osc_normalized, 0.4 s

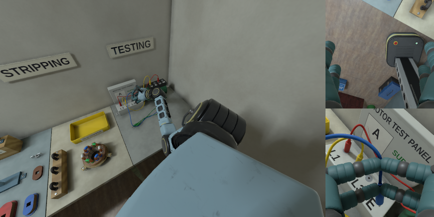R 587 -431 147, 92 14 -36, 30 -86 42, 0, tips 19 -4 109, 19 7 109, -19 7 108, -19 -7 108. L 474 309 291, 0 0 -100, 0 -100 0, 112, tips 19 66 131, 19 -66 131, -19 -66 131, -19 66 131. Base. Head -57 49. Camera 96 -65 663, 36 -55 -76, -84 -55 0

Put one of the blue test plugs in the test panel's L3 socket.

[0.113, 0.003, -0.012, 0.314, -0.214, -0.244, 1.00, 0.000, -0.007, 0.006, 0.000, 0.010, 0.013, 0.000, 0.009, 0.013, 0.000, -0.010, 0.013, 0.000, 0.000, 0.000, 0.000, 0.000, 0.000, -1.00, 0.000, 0.000, 0.000, 0.000, 0.000, 0.000, 0.000, 0.000, 0.000, 0.000, 0.000, 0.000, 0.000, 0.000, 0.000, 0.000, 0.000]
